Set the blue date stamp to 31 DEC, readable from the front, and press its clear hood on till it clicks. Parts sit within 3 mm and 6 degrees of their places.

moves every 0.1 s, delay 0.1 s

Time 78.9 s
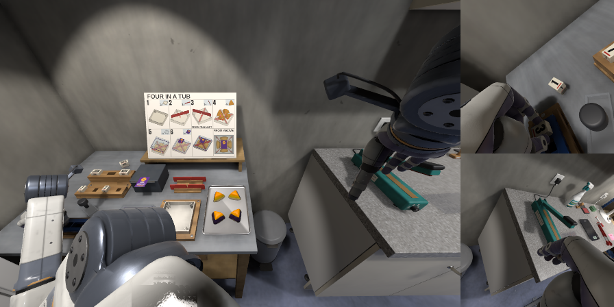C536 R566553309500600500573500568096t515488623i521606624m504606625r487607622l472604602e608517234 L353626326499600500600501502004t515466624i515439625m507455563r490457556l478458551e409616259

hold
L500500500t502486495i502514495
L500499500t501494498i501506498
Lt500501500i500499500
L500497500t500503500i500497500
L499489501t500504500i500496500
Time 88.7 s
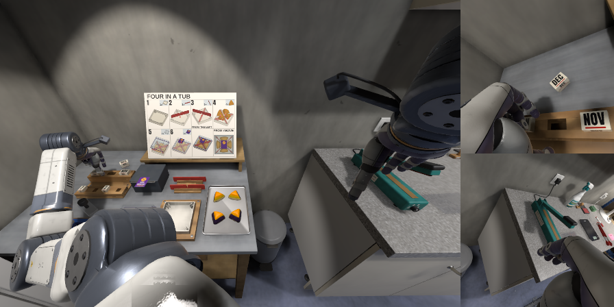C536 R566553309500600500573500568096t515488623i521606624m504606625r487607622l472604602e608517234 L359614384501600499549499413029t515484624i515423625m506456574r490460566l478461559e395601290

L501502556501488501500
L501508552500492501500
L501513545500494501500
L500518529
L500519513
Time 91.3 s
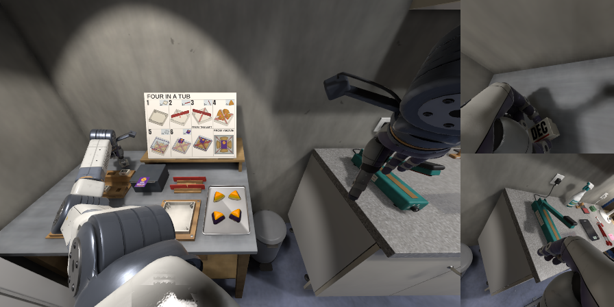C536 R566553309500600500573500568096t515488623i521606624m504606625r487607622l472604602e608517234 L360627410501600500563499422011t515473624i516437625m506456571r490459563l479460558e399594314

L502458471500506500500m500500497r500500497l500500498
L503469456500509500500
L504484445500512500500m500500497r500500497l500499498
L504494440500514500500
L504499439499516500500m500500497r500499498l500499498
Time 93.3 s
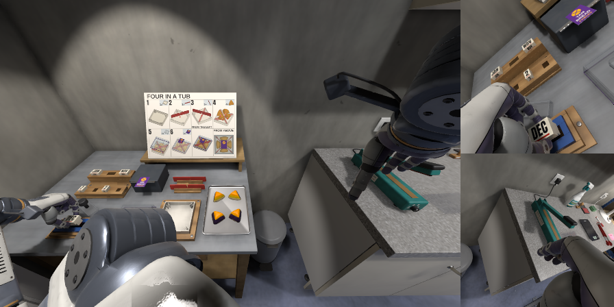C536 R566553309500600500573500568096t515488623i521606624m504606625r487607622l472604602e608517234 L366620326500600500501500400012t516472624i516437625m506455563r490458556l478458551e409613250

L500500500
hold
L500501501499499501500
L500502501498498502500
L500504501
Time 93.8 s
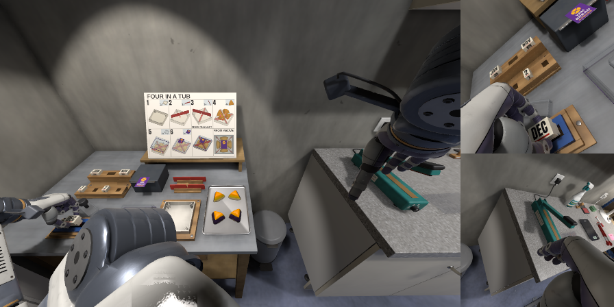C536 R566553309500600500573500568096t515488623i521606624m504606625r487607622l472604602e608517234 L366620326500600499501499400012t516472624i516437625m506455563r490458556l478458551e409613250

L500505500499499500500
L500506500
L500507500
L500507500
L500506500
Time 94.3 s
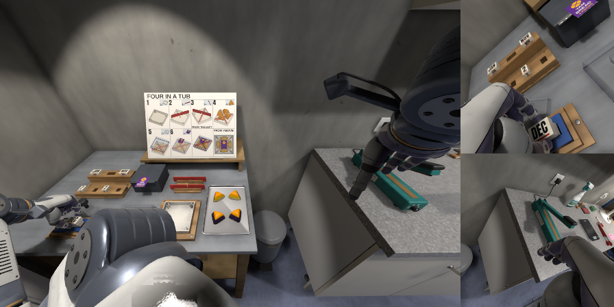C536 R566553309500600500573500568096t515488623i521606624m504606625r487607622l472604602e608517234 L366623326499600497503497400012t516472624i516437625m506455563r490458556l478458551e410613250

L500506500
L500506500
L500506500
L500506500
hold
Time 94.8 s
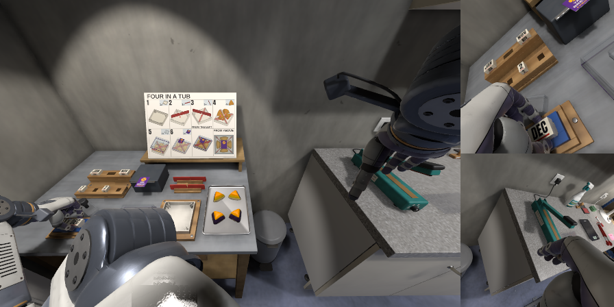C536 R566553309500600500573500568096t515488623i521606624m504606625r487607622l472604602e608517234 L366626326499600497503497400012t516472624i516437625m506455563r490458556l478458551e411614249

hold
L500501500t502486496i501512496
L500500500t500495499i500504499
L500499500t500501500i500499500
L500497500t500503500i501497500
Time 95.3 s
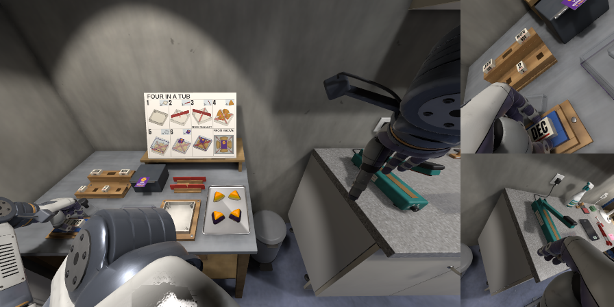C536 R566553309500600500573500568096t515488623i521606624m504606625r487607622l472604602e608517235 L366627326499600497503497400012t516473624i516437625m506455563r490458556l478458551e411615249

L500488501500499500500t500505500i501495500
L499476503500497500500t500512500i500486500m500501505r500500503l501502502
L496467513501490500500t499509500i499489500m500502507r500501504l500501503
L491467525501482500500m500502507r500502507l501502506
L487478536502477499500m500500506
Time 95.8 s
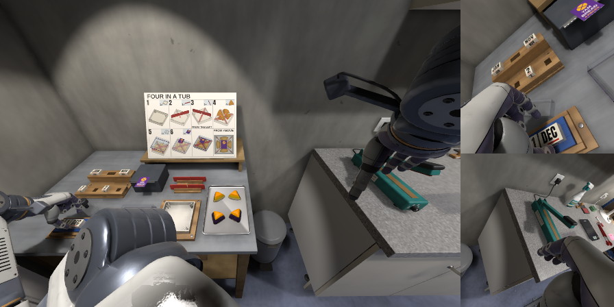C536 R566553309500600500573500568096t515488623i521606624m504606625r487607622l472604602e608517235 L365619328499600498508498400028t516483625i516424625m506456567r490458559l478459553e408612251

L486491540502478499500m500500504r500501505l500500503e488499532
L488502533501485500500t500499500m500500503r500500502l500500502
L492506522501492501500t500499500r500500502l500500502
L496506510
hold
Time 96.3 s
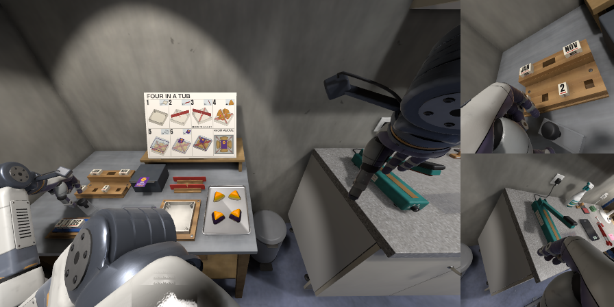C536 R566553309500600500573500568096t515488623i521606624m504606625r487607622l472604602e608517234 L360614343500600499537499407029t515484624i515423625m506457574r490460565l478460558e402610263

hold
hold
L500508500t500495500i500504500
L500515500
L500519499500500499500t500495500i500504500
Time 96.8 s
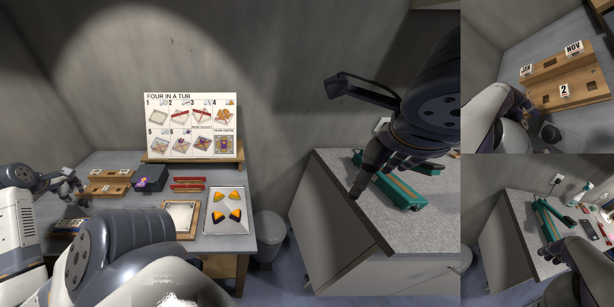C536 R566553309500600500573500568096t515488623i521606624m504606625r487607622l472604602e608517234 L359616344500600500537500407028t515483624i515423625m506457574r490460566l478460559e403611263

L500516500t500496500i500504500
L500510500t500496500i500504500
L500504500t500496500i500504500
Lt500496500i500504500
Lt500496500i500504500
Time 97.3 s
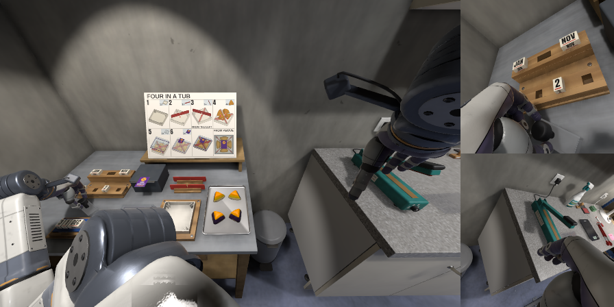C536 R566553309500600500573500568096t515488623i521606624m504606625r487607622l472604602e608517234 L359622344501600500537500407018t515476624i516430625m506457574r490460566l478460559e405613262

Lt500496500i500504500
Lt500495500i500504500
Lt500495499i500505499
Lt501482494i502518494m500500498r500499498l501500498
Lt503470488i505529488m500500497r500500497
L500498500t504467485i506532485m500500497l501500497
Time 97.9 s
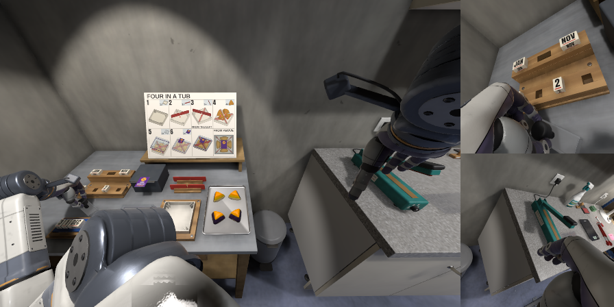C536 R566553309500600500573500568096t515488623i521606624m504606625r487607622l472604602e608517234 L359622344500600500537500407011t515471624i515434625m506457573r490460566l478460559e405613262

L500487499500497500500t504467486i507533485m500500497r500500497
L500474496500493500500m500500497r500500497l500500498
L501466487500482500500t503468486m500500497r500500497l500500498
L502467475500471500500m500500497r500500497l500499498
L503478463500466500500
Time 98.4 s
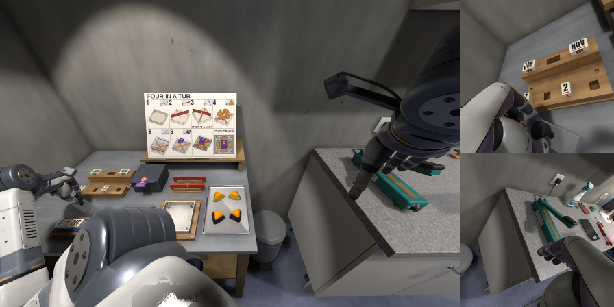C536 R566553309500600500573500568096t515488623i521606624m504606625r487607622l472604602e608517234 L359616343500600500543500410009t515470624i515435625m507457569r490460561l479460555e403611262

L503491458499468500500m500500497r500499497l500499498
L502504465499478500500
L501510478500489500500
L501509490m500499498r500499499l500499498
hold
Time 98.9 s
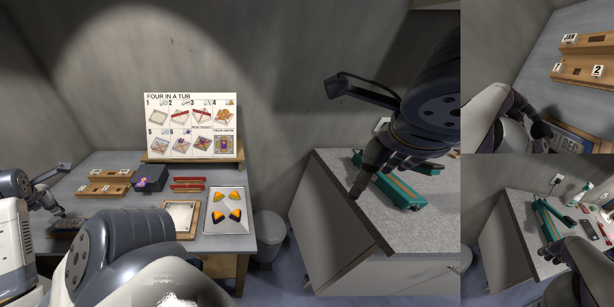C536 R566553309500600500573500568096t515488623i521606624m504606625r487607622l472604602e608517235 L361610326500600500580500439009t515470624i515435625m507457565r490459558l478459552e408614255

hold
Lm500499499r500499499
L499500500499500500500
L500501500
L501502500500501500500
L501504500
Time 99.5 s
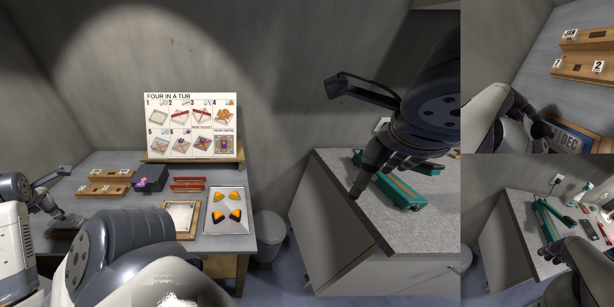C536 R566553309500600500573500568096t515488623i521606624m504606625r487607622l472604602e608517234 L361611325500600500580500440010t515470624i515435625m507455563r490458556l478458551e409614254

L501508500
L500511500
L500511500
L500510501
L500511500
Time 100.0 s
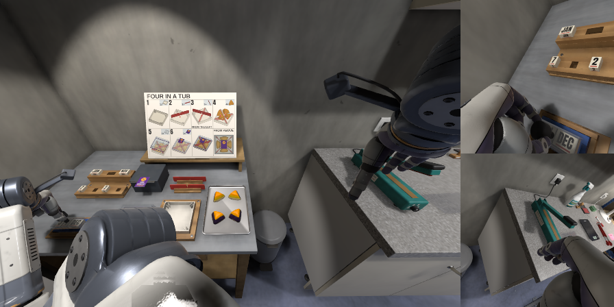C536 R566553309500600500573500568096t515488623i521606624m504606625r487607622l472604602e608517234 L361615325500600500579500439010t515470624i515435625m507455563r490458556l478458551e411616253

L500511500
L500514500
L499517500
L499519500e510508499
L499520500e510508500
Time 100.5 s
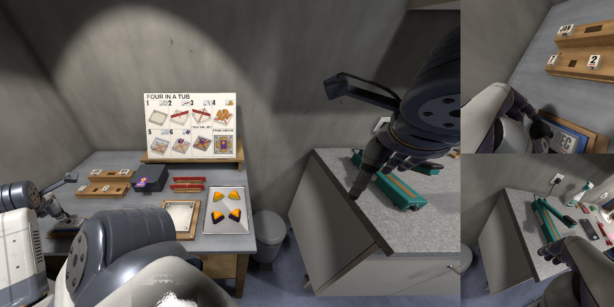C536 R566553309500600500573500568096t515488623i521606624m504606625r487607622l472604602e607517235 L360617326499600501579502439010t515469624i515434625m507455563r490458556l478458551e412617253

L499520500
L499520500498500498500
hold
hold
L498513500t502483495i503518495
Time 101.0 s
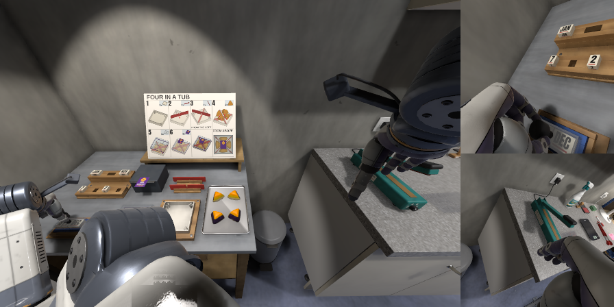C536 R566554309500600500573500568096t515488623i521606624m504606625r487607622l472604602e607517235 L360617327497600501579503439010t515469623i515434625m507455563r490458556l478458551e413618254

L498507500t500501500i500501500
L498503500t500502500i500498500
L499500500t500504500i500496500
L499495500t500511500i500490500m500501503r500501502l500501501
L500490499t500514500i500489500m500501506r500503503l501503503
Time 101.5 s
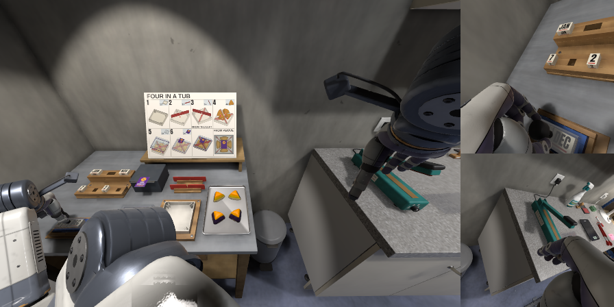C536 R566553309500600500573500568096t515488623i521606624m504606625r487607622l472604602e608517234 L361617326500600500579500439014t515472623i515431625m507455563r490458556l478458551e413618253

L501482499t500510501i500494500r500501506l500501504
L502473499t500504501m500500506r500501504l500501503
L508462497m499500506r500500503l501501506
L516457492r500500502
L530458486r500500502e484478490
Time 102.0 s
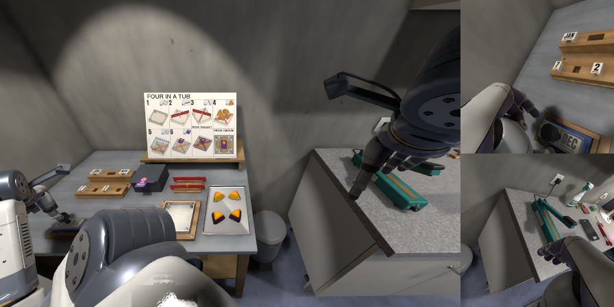C536 R566553309500600500573500568096t515488623i521606624m504606625r487607622l472604602e608517234 L362607325500600500579500439030t515484624i515422625m506456571r490460562l478461556e408613255

L540465482r500500502e489480484
L542477480m500500501r500500502
L537487483e501496490
L523495489r500500502e502498492
hold
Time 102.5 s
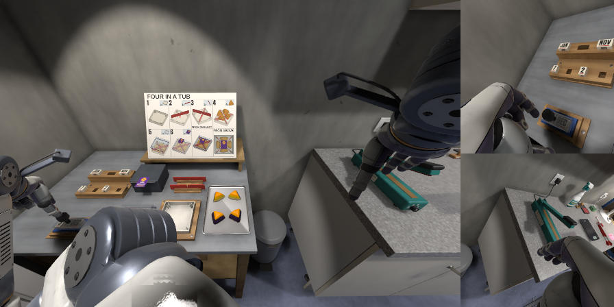C536 R566553309500600500573500568096t515488623i521606624m504606625r487607622l472604602e608517235 L379592317499600500579501439030t515484625i515422625m506456574r490460565l479461559e404607250

hold
hold
hold
hold
hold
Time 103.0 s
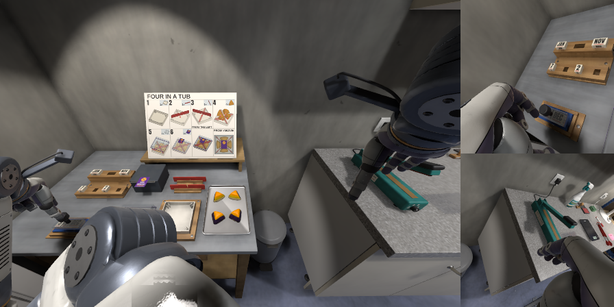C536 R566553309500600500573500568096t515488623i521606624m504606625r487607622l472604602e608517234 L381591316500600500579500439030t515484625i515422625m506456574r490460566l479461559e404606249

hold
hold
hold
hold
hold
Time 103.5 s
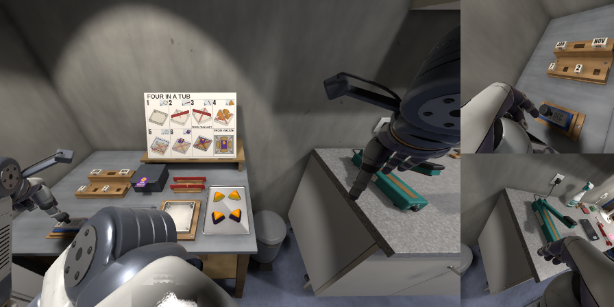C536 R566553309500600500573500568096t515488623i521606624m504606625r487607622l472604602e608517234 L381591316500600500579500439030t515484625i515422625m506456574r490460566l479461559e404606249

hold
hold
hold
hold
hold
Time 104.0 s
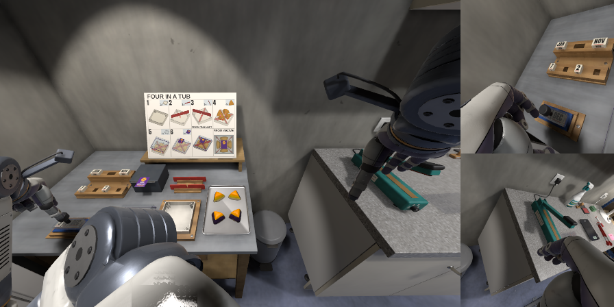C536 R566553309500600500573500568096t515488623i521606624m504606625r487607622l472604602e608517234 L381591316500600500579500439030t515484625i515422625m506456574r490460566l479461559e404606249

done
